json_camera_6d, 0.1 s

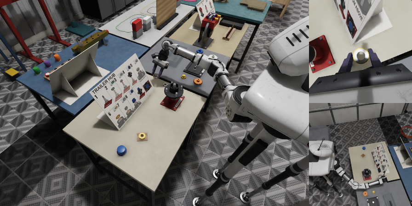R 11 -208 1284, -35 83 44, -72 -53 44, 47. Base. Camera 944, 0 -64 -77
{"arm": {"position": [0.011, -0.208, 1.284], "rotation": [-0.598, 0.164, -0.785, -0.723, -0.534, 0.439], "gripper": 0.047}, "base": [0.000, 0.000, 0.000]}

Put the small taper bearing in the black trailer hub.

{"arm": {"position": [0.028, -0.217, 1.230], "rotation": [-0.596, 0.161, -0.786, -0.724, -0.531, 0.440], "gripper": 0.034}, "base": [0.000, 0.000, 0.000]}
